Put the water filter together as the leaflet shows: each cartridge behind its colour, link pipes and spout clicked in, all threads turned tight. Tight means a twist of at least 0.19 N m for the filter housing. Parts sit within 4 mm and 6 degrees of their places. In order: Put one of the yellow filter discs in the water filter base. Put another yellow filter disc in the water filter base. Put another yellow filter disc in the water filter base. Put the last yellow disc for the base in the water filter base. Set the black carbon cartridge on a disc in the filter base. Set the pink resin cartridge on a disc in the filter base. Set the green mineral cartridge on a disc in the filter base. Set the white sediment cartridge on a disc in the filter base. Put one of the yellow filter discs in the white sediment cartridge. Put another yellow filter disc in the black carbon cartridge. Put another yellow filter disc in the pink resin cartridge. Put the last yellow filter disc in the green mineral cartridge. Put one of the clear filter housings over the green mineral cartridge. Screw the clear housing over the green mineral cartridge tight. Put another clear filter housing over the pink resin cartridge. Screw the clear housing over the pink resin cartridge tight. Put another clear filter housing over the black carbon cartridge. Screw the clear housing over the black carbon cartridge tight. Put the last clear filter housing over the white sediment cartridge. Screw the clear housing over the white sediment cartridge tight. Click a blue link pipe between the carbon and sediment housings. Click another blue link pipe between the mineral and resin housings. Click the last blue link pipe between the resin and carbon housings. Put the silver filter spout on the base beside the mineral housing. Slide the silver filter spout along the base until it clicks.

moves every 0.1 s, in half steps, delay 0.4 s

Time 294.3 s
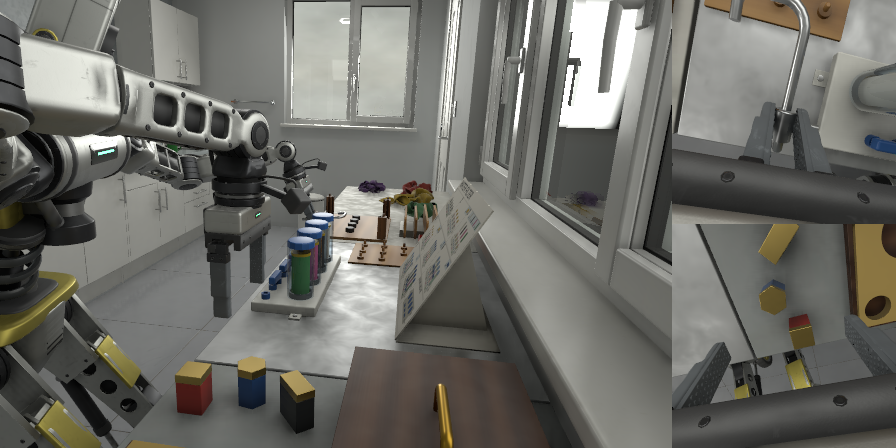C514 R470564394500600500482500402110e434497332 L484579577541591495485501401019e394546568

L495462405490508463500e459526492
L492468401490506463500e466552483
L492468403492506467500e479554480
L492472410493506474500e491546482
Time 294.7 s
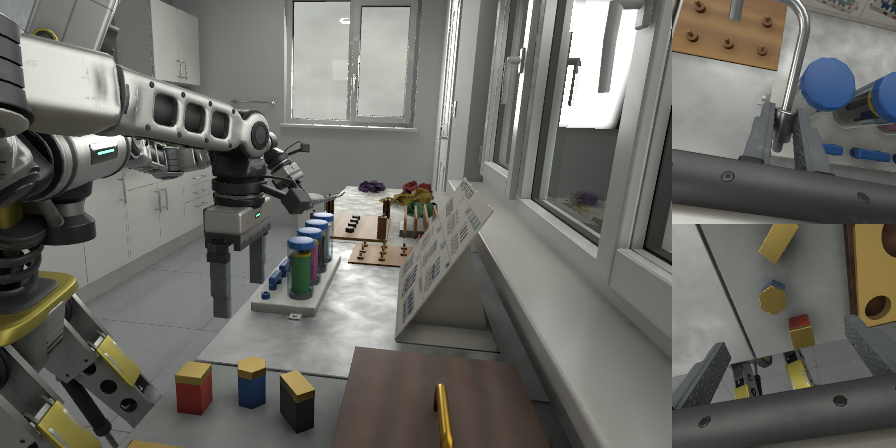C514 R470564394500600500482500402110e434497332 L483565555565575487480500402019e378541571

L493480427494504481500
L494488443496502487500
L497494467
L500498487
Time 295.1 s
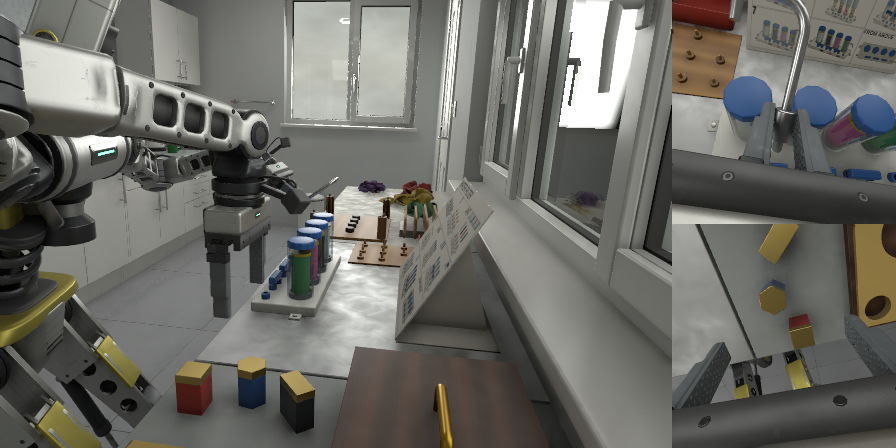C514 R470564394500600500482500402110e434497332 L482559537579558480476500403019e373549568

L499500497
hold
hold
B500500508
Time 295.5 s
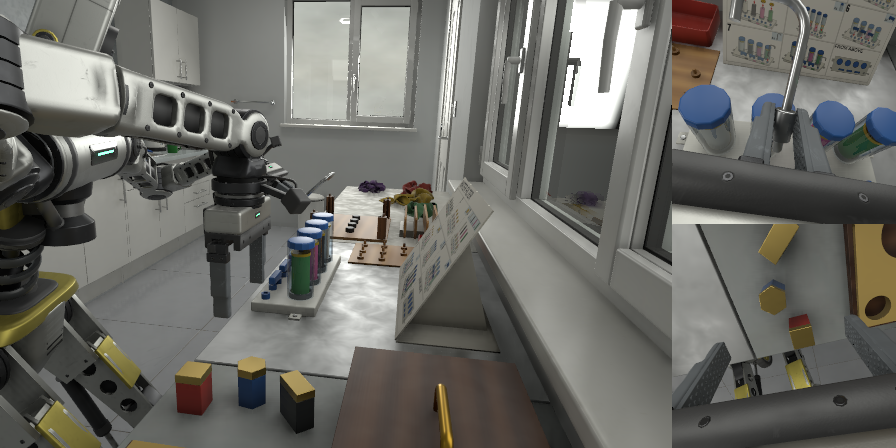C514 R470564394500600500482500402110e434497332 L481556527583551478475500403019e374554566

B500500523
B500500542
R501500503 L499500502 B500500555
L498500504 B500500562
B500500560
